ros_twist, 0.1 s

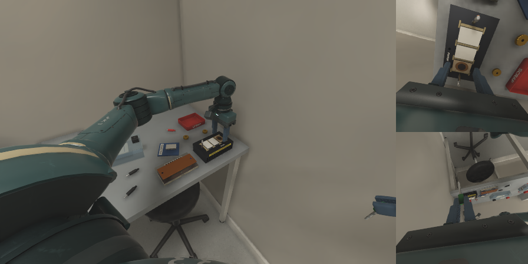R 409 -147 190, 21 67 -71, -95 32 2, 10. L 562 269 68, 0 -1 -100, 31 95 -1, 54. Base. Head 36 37. Camera 100 51 459, 65 47 -60, 58 -81 0

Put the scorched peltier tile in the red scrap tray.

right_twist: {linear: {x: 0.000, y: 0.000, z: 0.000}, angular: {x: 0.00, y: 0.00, z: 0.00}}
right_gripper: {position: 0.000}
left_twist: {linear: {x: -0.002, y: 0.001, z: -0.038}, angular: {x: 0.00, y: 0.00, z: 0.00}}
left_gripper: {position: 0.054}
cmd_vel: {linear: {x: 0.000, y: 0.000}, angular: {z: 0.00}}
head: {pan: 0.00, tilt: 0.00}
